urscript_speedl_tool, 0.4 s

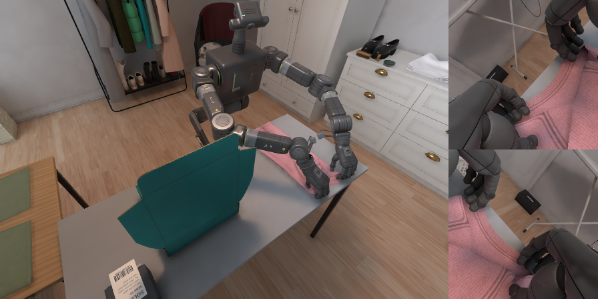R 368 764 523, 3 100 3, 79 -1 -61, 30, tips 15 25 124, 21 69 125, 4 70 125, -12 68 122, -28 70 109. L 489 763 605, -3 100 -2, -28 1 96, 30, tips 15 -25 125, 21 -69 125, 4 -69 125, -12 -70 122, -27 -72 109. Base. Camera 782, -1 71 71, 100 1 0

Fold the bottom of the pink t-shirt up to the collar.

speedl(in_tool([-0.001, 0.000, 0.006, 0.00, 0.00, 0.00]), a=5) # right
rq_move(206) # right
set_thumb([0.001, 0.005, 0.000]) # right
set_index([0.000, -0.006, 0.001]) # right
set_middle([0.000, -0.007, -0.003]) # right
set_ring([0.000, -0.006, 0.000]) # right
set_little([0.000, -0.006, 0.000]) # right
speedl(in_tool([0.000, 0.001, 0.005, 0.00, 0.00, 0.00]), a=5) # left
rq_move(174) # left
set_thumb([0.000, 0.000, 0.000]) # left
set_index([0.000, 0.000, 0.000]) # left
set_middle([0.000, 0.000, 0.000]) # left
set_ring([0.000, 0.000, 0.000]) # left
set_little([0.000, 0.000, 0.000]) # left
set_base([0.000, 0.000, 0.000])
